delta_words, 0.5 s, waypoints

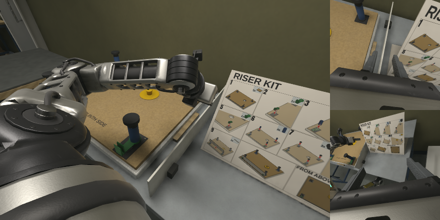R 362 93 -119, 0 58 81, 96 22 -16, 110. L 121 281 419, 40 70 58, 82 1 -57, 40. Base. Head 50 38. Camera 1229, 0 62 79, 100 0 0

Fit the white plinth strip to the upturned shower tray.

R right 0 L right 2 down 59 away 5 tipaway 0
